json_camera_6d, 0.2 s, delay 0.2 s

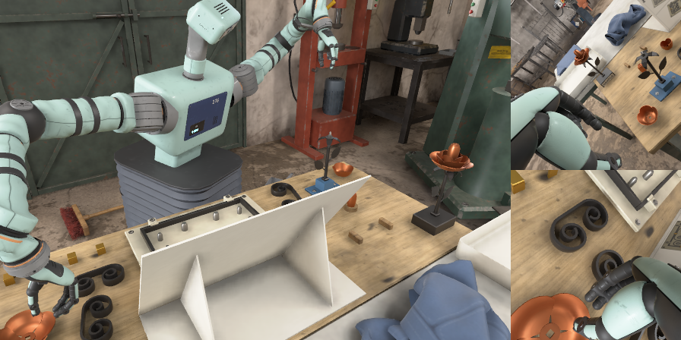R -375 251 640, -36 91 22, 76 15 63, 20, tips 13 23 105, 17 56 106, 4 56 106. L 240 -354 1198, -1 88 47, -51 -40 76, 20, tips 13 -17 104, 13 -62 105, 6 -36 62. Base. Camera 576, 1 -88 -47
{"right": {"position": [-0.375, 0.251, 0.640], "rotation": [-0.539, -0.398, 0.743, 0.760, 0.150, 0.632], "gripper": 0.020, "thumb": [0.013, 0.023, 0.105], "index": [0.017, 0.056, 0.106], "middle": [0.004, 0.056, 0.106]}, "left": {"position": [0.240, -0.354, 1.198], "rotation": [-0.858, 0.232, -0.459, -0.514, -0.404, 0.757], "gripper": 0.020, "thumb": [0.013, -0.017, 0.104], "index": [0.013, -0.062, 0.105], "middle": [0.006, -0.036, 0.062]}, "base": [0.000, 0.000, 0.000]}

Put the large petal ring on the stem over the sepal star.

{"right": {"position": [-0.377, 0.277, 0.658], "rotation": [-0.544, -0.397, 0.739, 0.757, 0.147, 0.636], "gripper": 0.020, "thumb": [0.013, 0.023, 0.105], "index": [0.017, 0.056, 0.106], "middle": [0.004, 0.055, 0.106]}, "left": {"position": [0.240, -0.354, 1.199], "rotation": [-0.858, 0.232, -0.459, -0.514, -0.404, 0.757], "gripper": 0.020, "thumb": [0.013, -0.017, 0.104], "index": [0.013, -0.061, 0.105], "middle": [0.006, -0.036, 0.062]}, "base": [0.000, 0.000, 0.000]}
